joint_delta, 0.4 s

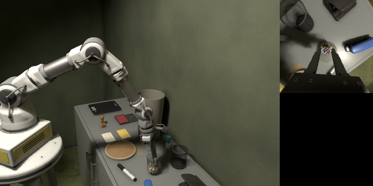R joints 67 57 4 92 -28 20 -130, 247 -530 90, 0 -24 -97, -100 1 0, 36. Torso joints 417. Camera -599 -723 783, 88 28 -38, 32 -95 3

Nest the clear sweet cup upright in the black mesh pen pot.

R531410546513515582470505
